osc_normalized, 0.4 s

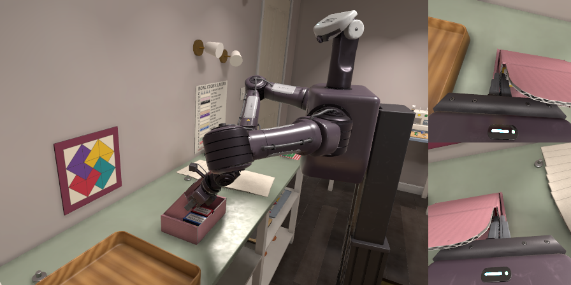R 484 -66 963, 62 -8 -78, -19 -98 -5, 2. L 511 150 961, 62 -8 -78, -7 -100 4, 2. Base. Camera 137 983 1517, 31 -90 -32, -94 -34 4

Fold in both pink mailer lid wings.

[-0.018, 0.004, -0.023, -0.013, -0.058, 0.010, 0.57, -0.018, 0.001, -0.022, -0.004, -0.062, 0.003, 1.00, 0.000, 0.000, 0.000]
